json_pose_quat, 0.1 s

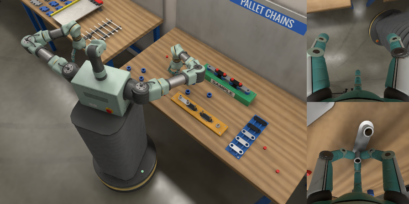R 518 -268 835, 0 1 -100, -96 28 0, 14, tips 0 -16 133, 13 7 133, -13 7 133. L 331 361 1009, 0 0 -100, 0 -100 0, 142, tips 0 82 147, 71 -41 147, -71 -41 147. Base. Camera -678 -608 2294, 51 23 -83, 36 -93 -4
{"right": {"position": [0.518, -0.268, 0.835], "rotation": [0.002, -0.599, 0.800, 0.003], "gripper": 0.014, "thumb": [0.000, -0.016, 0.133], "index": [0.013, 0.007, 0.133], "middle": [-0.013, 0.007, 0.133]}, "left": {"position": [0.331, 0.361, 1.009], "rotation": [0.001, 1.000, 0.000, -0.001], "gripper": 0.142, "thumb": [0.000, 0.082, 0.147], "index": [0.071, -0.041, 0.147], "middle": [-0.071, -0.041, 0.147]}, "base": [0.000, 0.000, 0.000]}

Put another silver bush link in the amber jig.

{"right": {"position": [0.518, -0.268, 0.841], "gripper": 0.000, "thumb": [0.000, -0.014, 0.131], "index": [0.009, 0.005, 0.130], "middle": [-0.009, 0.005, 0.130]}}
